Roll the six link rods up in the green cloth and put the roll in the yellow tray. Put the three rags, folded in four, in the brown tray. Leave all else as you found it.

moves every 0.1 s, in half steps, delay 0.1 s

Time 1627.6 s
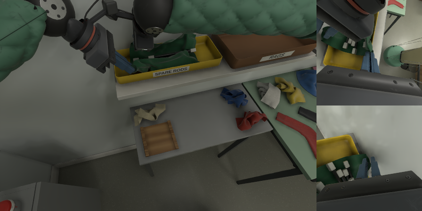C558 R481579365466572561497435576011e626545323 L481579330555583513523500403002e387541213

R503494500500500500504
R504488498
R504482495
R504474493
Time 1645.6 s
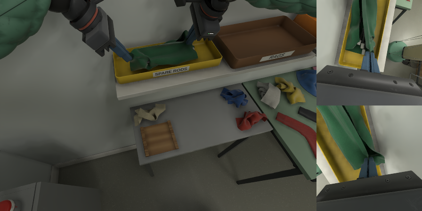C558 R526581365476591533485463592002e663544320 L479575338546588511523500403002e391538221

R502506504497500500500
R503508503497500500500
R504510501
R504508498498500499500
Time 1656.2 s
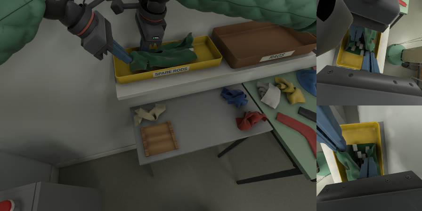C558 R487582353472595513472479594002e627546323 L479576337552585512523500403002e390540219

R499474507512506508500
R498476511516508509500
R498476514518510510500
R498478514518512510500
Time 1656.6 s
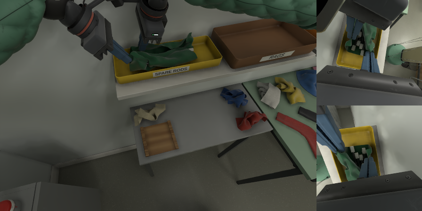C558 R486578356467592522478470593002e629544323 L479576337552585512523500403002e390540219

R500482516516510509500
R500490516515510507500
R500492516515508507500e494500500
R500494516515508507500
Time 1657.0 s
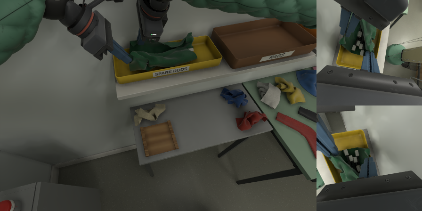C558 R485576359464587535487458590002e630543323 L479576337552585512523500403002e390540219

R501494517513508509500
R502494513510506506500
R502496510509506505500
hold
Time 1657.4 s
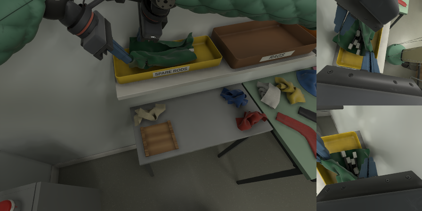C558 R485575363462582544493450587002e631544323 L479576337552585512523500403002e390540219

hold
hold
hold
hold
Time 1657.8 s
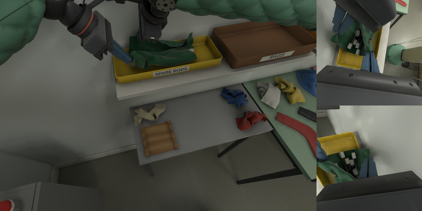C558 R485575363462581545495449586002e631544323 L479576337552585512523500403002e390540219

R503496500500500503500 L502496504501500498500
L501496511504498498500e507502514
R503498500500500503500 L500498518507496498500
R504496498500500506500 L497498521507496498500
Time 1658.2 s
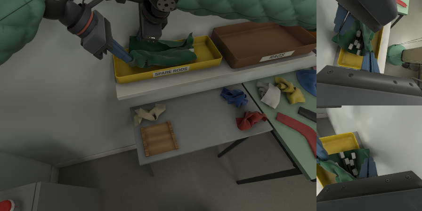C558 R485575363461580545495449586002e632544323 L478576338552584514524502403002e390540219

R504498498500500506500 L496500520507496498500
R504496501500500506500 L496498523507496498500
R503496500500500506500 L497500521507496501500
R504498501 L496502523507494501500
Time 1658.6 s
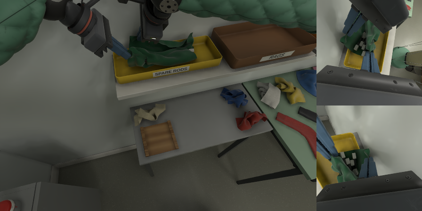C558 R485575364458579545497449586002e634546323 L477576343553582520526506404002e390541220

R504498498500502503500 L494506522509494502500
R503498500500502503500 L494508522509494502500
R503496497500500503500 L496510520509494502500
L494510519509494502500
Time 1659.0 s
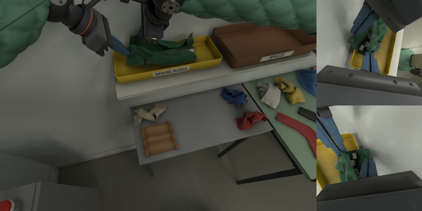C558 R485576364457578546499449586002e634547323 L475578348551582526530512405002e391542220

R504496498 L496512517509494502500
L495514515510494504500
L497518513510492504500
L495518512509492502500e505512507
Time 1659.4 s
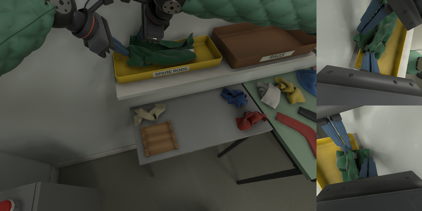C558 R485575364456578545499449586002e634547323 L474581352549581532533517407002e391544220

L496516510507494501500e506508511
L498510509507496501500
L500506503
hold
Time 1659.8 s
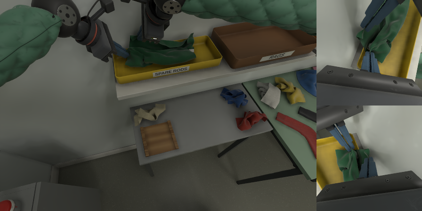C558 R485575364456578545499449586002e634547323 L473586355547579539537523410002e390545219

hold
hold
R504494493498500499500
R504492490
R505490485496498499500 L503498497
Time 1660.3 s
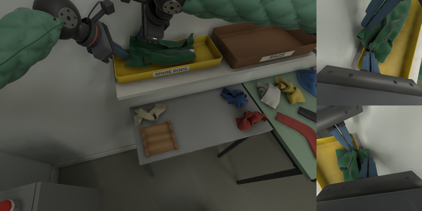C558 R485575364457578545499449586002e634547323 L472586355547579539537523410002e390545219

R504490483494498498500
R506490481495498496500 L501498496
R506492481
R507496480
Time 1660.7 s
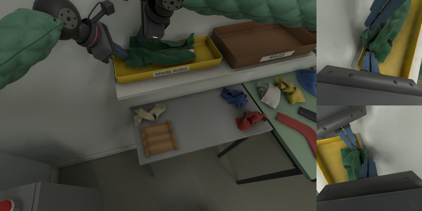C558 R486574360458581542496452588002e634545323 L472586354546579539537523410002e390545219

R506498478501500498500 L503496497
R506500478 L501498496
R505502476504502498500
R507504474
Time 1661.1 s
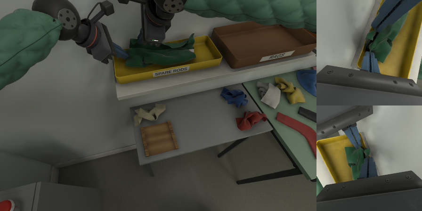C558 R486574356459581542496452588002e635546323 L472586354546579539537523410002e390545218

R505504476504502501500 L503496497
R507506477
R505510476504500501500
R504512477
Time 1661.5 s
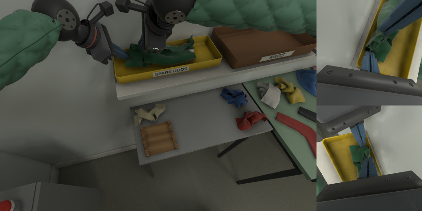C558 R487576352459579545497450586002e635547323 L472586354547579539537523410002e390545218

R504514477504502501500
R504512480
R504510483
Re494500500
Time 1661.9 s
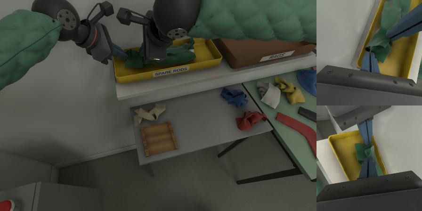C558 R487580348459578547498447585002e636550322 L472586354547579539537523410002e390545218

hold
hold
hold
hold
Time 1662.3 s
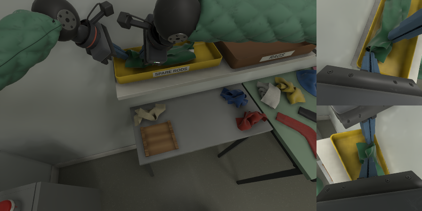C558 R487580347459578547498447585002e636548323 L472586354547579539537523410002e390545218

R504498493
R504498490
R505500485
R505500485498500499500
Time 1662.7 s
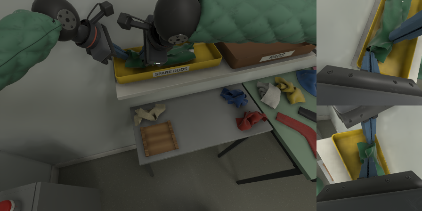C558 R488580346459578547498447585002e636549323 L472586354547579539537523410002e390545218

R506500484
R504500483497498500500
R504500483
R505500485
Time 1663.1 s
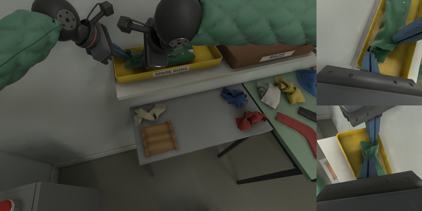C558 R488581343459579546497449586002e637550322 L472586354547579539537523410002e390545218

R503498487498500499500
R504500490
R504498493
R504498495
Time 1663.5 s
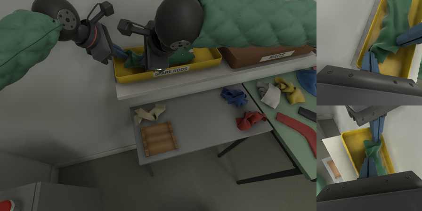C558 R488582341460580545496450586002e636550322 L472586354547579539537523410002e390545218

hold
hold
R504498495497498500500
R504498493496498499500
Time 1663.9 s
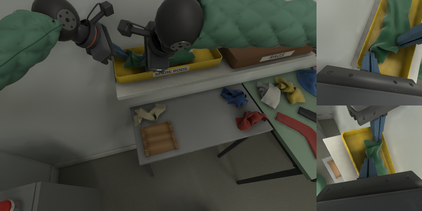C558 R488582341460580545496450586002e637550322 L472586354547579539537523410002e390545218

R505498491493498499500
R505498488491498498500
R506500487490496496500
R505500488491496495500
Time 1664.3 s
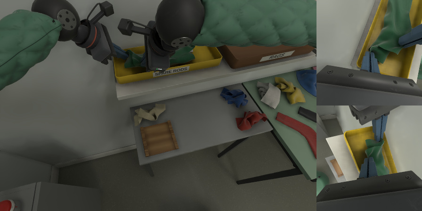C558 R489582340460582540495454588002e637550322 L472586354547579539537523410002e390545218

R505502491491496495500
R505502491490496496500
R504502493488496495500
R504502495488496495500
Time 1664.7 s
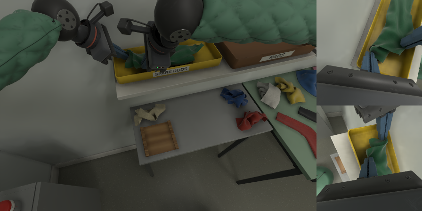C558 R489583338461586534490460591002e636550322 L472586354547579539537523410002e390545218

R503502497487496497500
R503504497485496495500
R503504497488496495500
R503502500490496496500
